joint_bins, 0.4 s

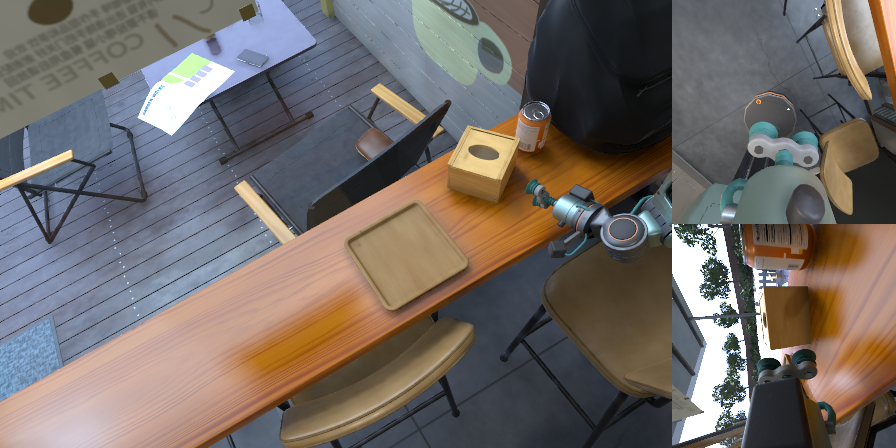R joints 134 54 -40 119 -69 61 1, 436 -630 79, 79 -56 -26, -37 -8 -93, 40. L joints 147 -4 56 94 45 -54 13, 458 -32 271, 0 0 -100, 0 -100 0, 40. Torso joints 750. Camera 504 -22 930, 30 -46 -84, -94 -29 -18

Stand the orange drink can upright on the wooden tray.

140 225 185 86 105 127 74 255 127 128 127 128 128 129 127 255 129
